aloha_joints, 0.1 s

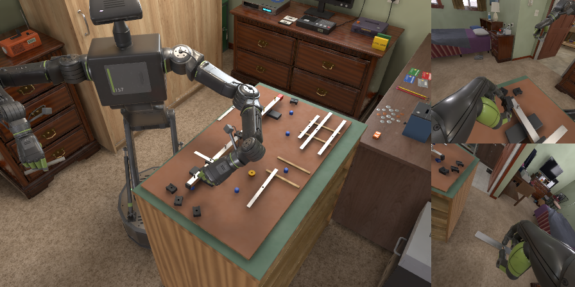R joints 90 88 -87 126 82 -57 16, 404 -312 1011, 0 0 -100, 91 42 0, 3, tips 17 33 107, 18 58 108, 6 45 63, -10 43 55, -22 42 51. L joints 66 51 -60 66 123 -87 -30, 486 261 983, -50 -37 -78, -60 80 0, 13, tips 15 -26 124, 15 -65 125, 6 -45 63, -10 -41 57, -22 -41 52. Torso joints 436. Base. Camera 1304 229 1926, -71 7 -70, 12 99 -3
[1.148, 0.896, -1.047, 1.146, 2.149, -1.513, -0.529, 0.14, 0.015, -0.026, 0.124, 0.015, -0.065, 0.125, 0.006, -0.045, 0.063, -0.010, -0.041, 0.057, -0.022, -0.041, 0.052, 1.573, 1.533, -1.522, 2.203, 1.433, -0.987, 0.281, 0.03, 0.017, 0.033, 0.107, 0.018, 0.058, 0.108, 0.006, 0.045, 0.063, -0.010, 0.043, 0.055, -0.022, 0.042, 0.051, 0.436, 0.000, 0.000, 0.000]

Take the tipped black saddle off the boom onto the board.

[1.135, 1.020, -1.040, 1.377, 2.034, -1.331, -0.441, 0.00, 0.016, -0.034, 0.122, 0.016, -0.059, 0.123, 0.006, -0.045, 0.063, -0.010, -0.042, 0.057, -0.022, -0.042, 0.051, 1.572, 1.535, -1.523, 2.205, 1.432, -0.985, 0.281, 0.00, 0.016, 0.036, 0.104, 0.019, 0.052, 0.104, 0.006, 0.045, 0.063, -0.010, 0.043, 0.055, -0.022, 0.042, 0.051, 0.436, 0.000, 0.000, 0.000]
